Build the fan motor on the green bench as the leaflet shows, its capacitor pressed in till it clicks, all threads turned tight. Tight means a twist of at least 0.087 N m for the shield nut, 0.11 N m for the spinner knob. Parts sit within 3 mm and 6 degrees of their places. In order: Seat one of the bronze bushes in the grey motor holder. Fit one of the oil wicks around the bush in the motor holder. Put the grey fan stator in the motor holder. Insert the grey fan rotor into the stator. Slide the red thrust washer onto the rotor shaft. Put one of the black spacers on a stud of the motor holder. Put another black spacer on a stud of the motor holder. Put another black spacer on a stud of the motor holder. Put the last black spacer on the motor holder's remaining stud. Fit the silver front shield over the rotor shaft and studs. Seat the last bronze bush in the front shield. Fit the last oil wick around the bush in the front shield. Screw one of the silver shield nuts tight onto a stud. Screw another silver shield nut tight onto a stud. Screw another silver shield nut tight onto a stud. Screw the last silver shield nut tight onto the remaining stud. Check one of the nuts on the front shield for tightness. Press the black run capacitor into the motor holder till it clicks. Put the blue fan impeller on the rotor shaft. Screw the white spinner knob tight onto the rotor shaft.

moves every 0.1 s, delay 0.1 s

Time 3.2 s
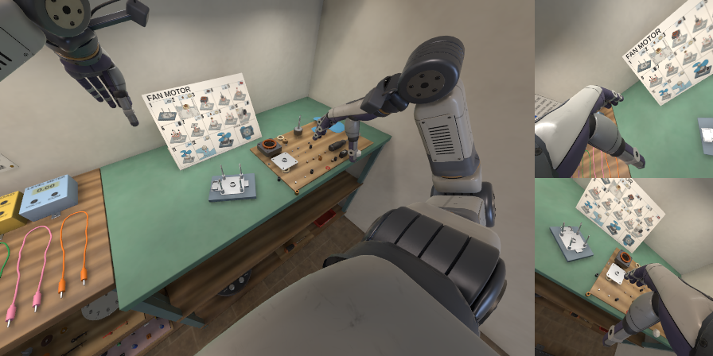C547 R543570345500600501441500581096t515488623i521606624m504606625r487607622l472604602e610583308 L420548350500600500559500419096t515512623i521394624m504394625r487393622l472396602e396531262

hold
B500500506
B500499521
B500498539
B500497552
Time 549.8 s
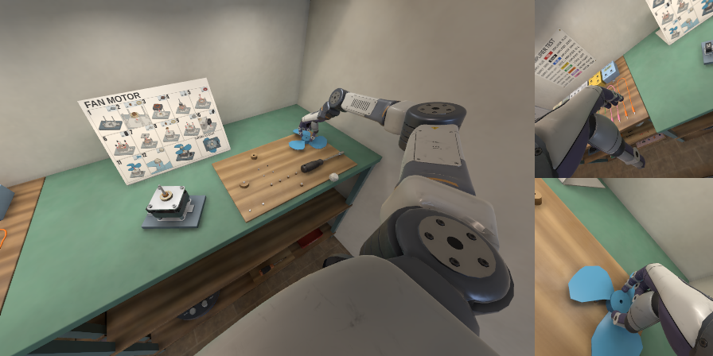C547 R546618428500600500426500568022t515523624i515575625m506544566r490541559l479540553e590553338 L370556238500600500559500419096t515512623i521394624m504394625r487393622l472396602e385550147

R500491500t501512497i501490498r499501498
R499483499500501500500t501507499i501494499m500501498
R496476497t500503500r499501499
R489468491500501500500t499502500i500497500r500501500
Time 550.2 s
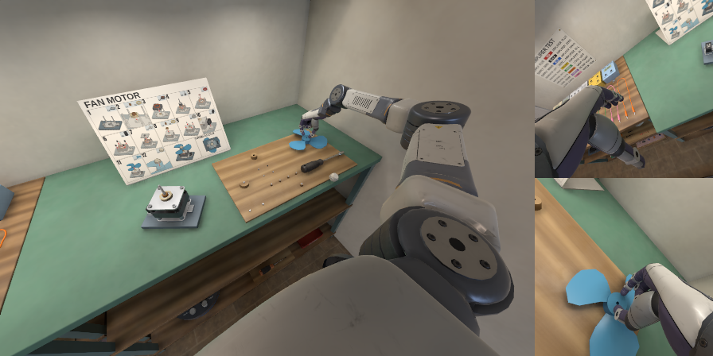C547 R546614427500600500427500568009t516532622i516568624m506544563r490542557l478542552e590552337 L370556238500600500559500419096t515512623i521394624m504394625r487393622l472396602e385550147

R478462483500502500500t499498501i499500501m500499511r500499509l501498508
R477467482t499500501i499499501
R485482488t499500501i499499501
Rt500502501i500497501
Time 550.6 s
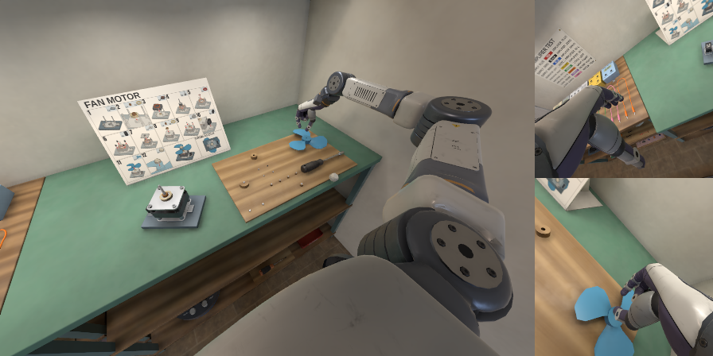C547 R539602422500600500428500570011t515530624i515568625m506543573r490541564l479539559e594549334 L370556238500600500559500419096t515512623i521394624m504394625r487393622l472396602e385550147

Rt500503500i500496500
R500501501500500500500t500504500i500495500
Rt500504500i500494500
Ri500495500
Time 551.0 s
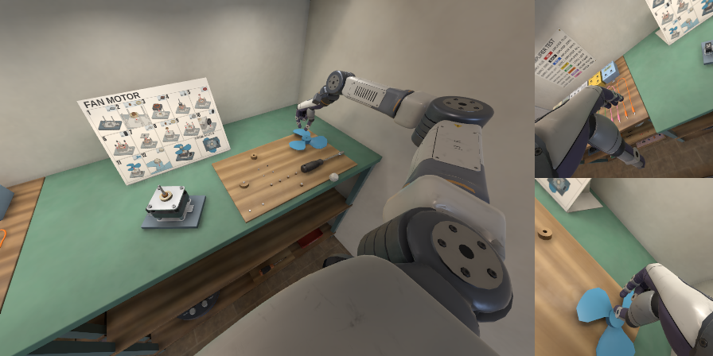C547 R539602422500600500428500570005t515534624i515563626m506543574r490541566l479539560e594549334 L370556238500600500559500419096t515512623i521394624m504394625r487393622l472396602e385550147

Rt500503500i501494500
R500500500t500504500i501494500
Rt500504500i501494500
Rt500499500i500497500
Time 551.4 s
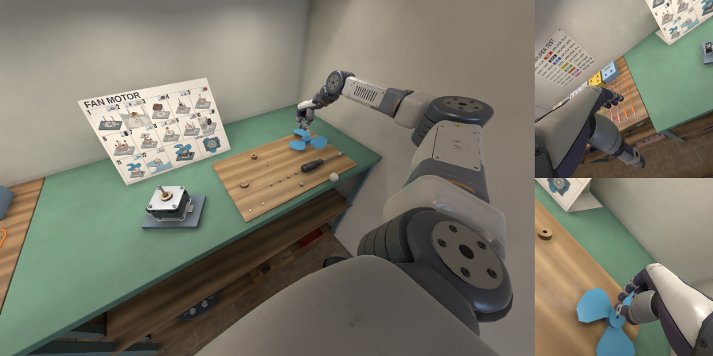C547 R539601422500600500428500570000t515538624i516556626m506543574r490541566l479539560e594549334 L370556238500600500559500419096t515512623i521394624m504394625r487393622l472396602e385550147

R501498500t500484500i499516499
R502496501t500474500i499526500
R506497505500499500500t500477500i499525499
R510502509
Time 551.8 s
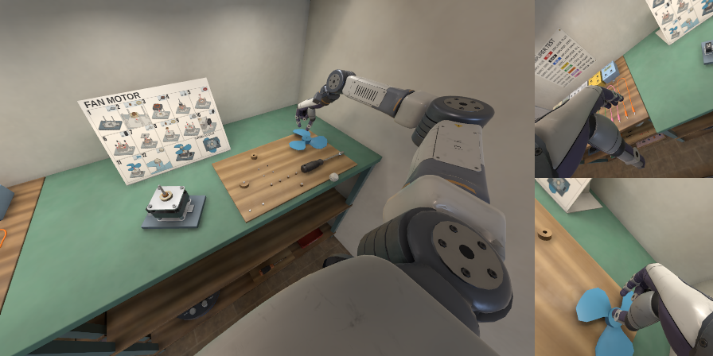C547 R539600422500600500428500570022t515521625i515572626m506543574r490541566l479539560e595549334 L370556238500600500559500419096t515512623i521394624m504394625r487393622l472396602e385550147

R514511513500498500500
R516521515500497500500i500501500
R514525512
R509525508
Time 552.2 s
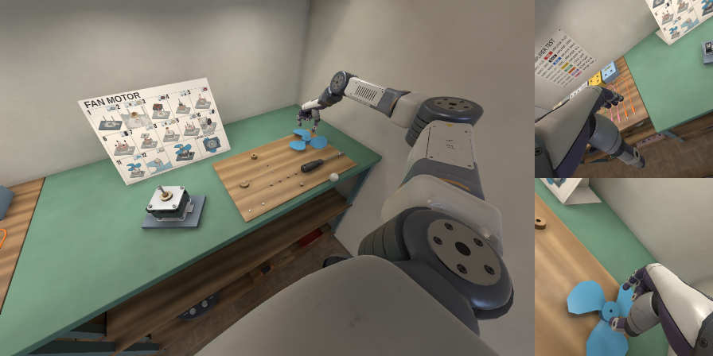C547 R544605427500600500426500567035t515512624i515581625m506543574r490541566l479539560e592550336 L370556238500600500559500419096t515512623i521394624m504394625r487393622l472396602e385550147

R504519503500499500500
R502514501
R500509500
R500506500
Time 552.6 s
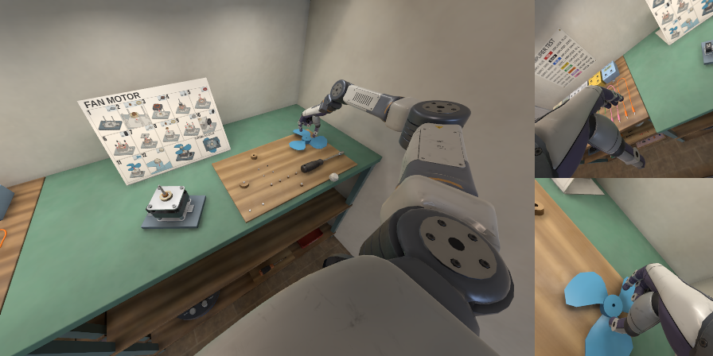C547 R546612428500600500425500566035t515512624i515581625m506543574r490541566l479539560e590552337 L370556238500600500559500419096t515512623i521394624m504394625r487393622l472396602e385550147

hold
R500501500
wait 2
R500503500
R500507499
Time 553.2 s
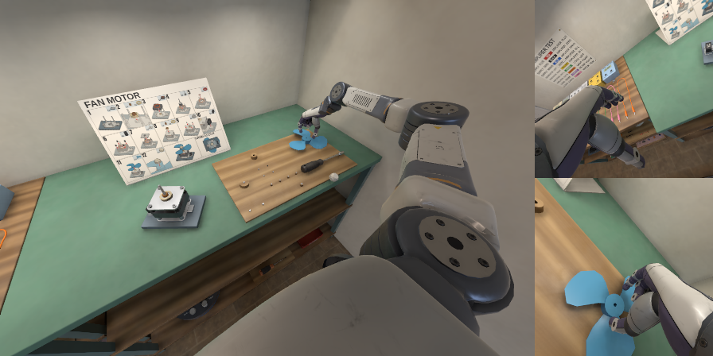C547 R546613428500600500425500566035t515512624i515581625m506543574r490541566l479539560e590553337 L370556238500600500559500419096t515512623i521394624m504394625r487393622l472396602e385550147

R500511499
R500512499
R500511500
R500509500
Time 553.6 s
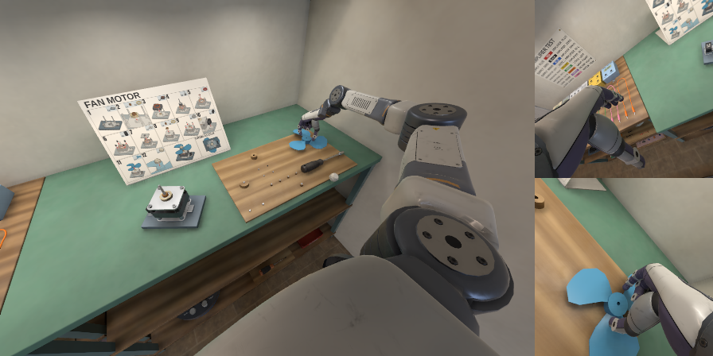C547 R546617428500600500425500566035t515512624i515581625m506543574r490541566l479539560e590554337 L370556238500600500559500419096t515512623i521394624m504394625r487393622l472396602e385550147

R500506500
hold
R500501500
hold
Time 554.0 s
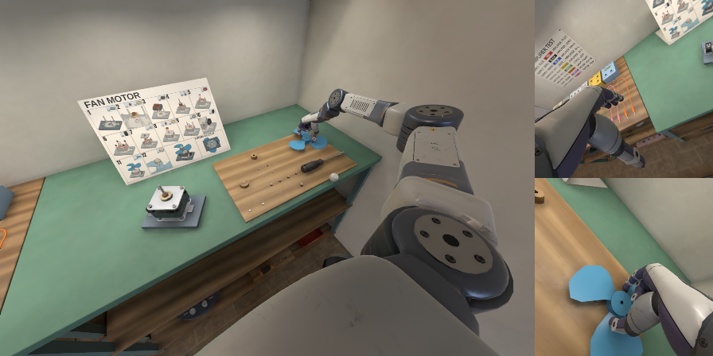C547 R546619428500600500425500566035t515512624i515581625m506543574r490541566l479539560e589555338 L370556238500600500559500419096t515512623i521394624m504394625r487393622l472396602e385550147

hold
hold
Rt500505500i500495500
hold
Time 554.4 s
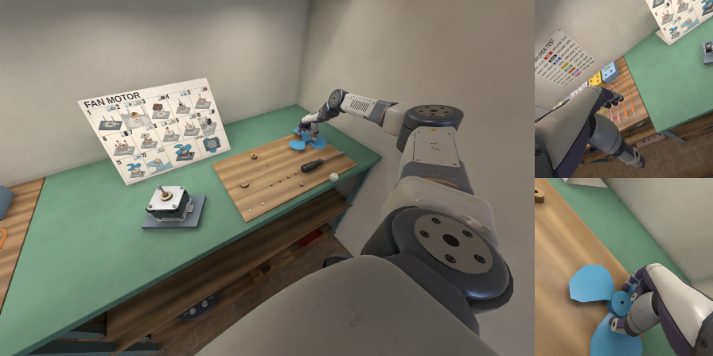C547 R546619428500600500425500566035t515512624i515581625m506543574r490541566l479539560e589555338 L370556238500600500559500419096t515512623i521394624m504394625r487393622l472396602e385550147

R500501500t500505500i500495500
Rt500505500i500495500
Ri500495500
hold
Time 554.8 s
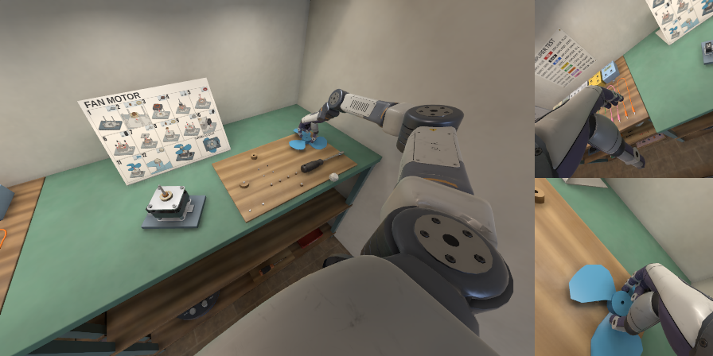C547 R546619428500600500425500566029t516516625i515575625m506543574r490541566l479539560e589555338 L370556238500600500559500419096t515512623i521394624m504394625r487393622l472396602e385550147

Rt499505500i500501500
hold
Rt499505500
Rt499506500
Rt499506500
Rt500507498i501494499m500500499
Rt500513497i501488498m500500497r500500497l500500497
Rt501518495i502482496
